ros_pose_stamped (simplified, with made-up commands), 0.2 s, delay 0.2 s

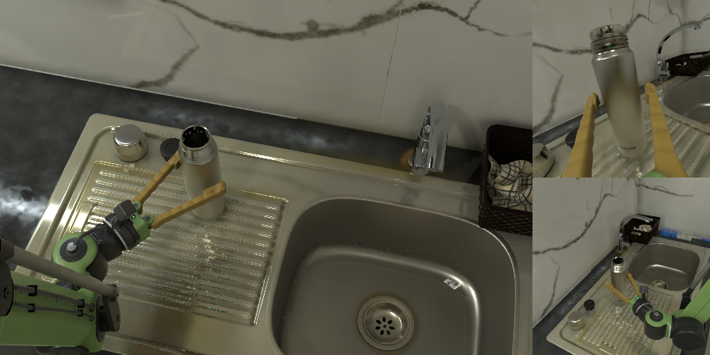R 703 -8 125, 84 -55 -1, -55 -84 0, 86. Camera 107 -288 1103, 52 14 -84, 24 -97 -2
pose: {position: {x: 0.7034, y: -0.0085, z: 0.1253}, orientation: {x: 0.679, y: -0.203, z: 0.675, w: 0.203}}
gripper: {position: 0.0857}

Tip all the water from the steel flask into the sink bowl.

pose: {position: {x: 0.7035, y: -0.0089, z: 0.1251}, orientation: {x: 0.680, y: -0.202, z: 0.675, w: 0.203}}
gripper: {position: 0.0336}
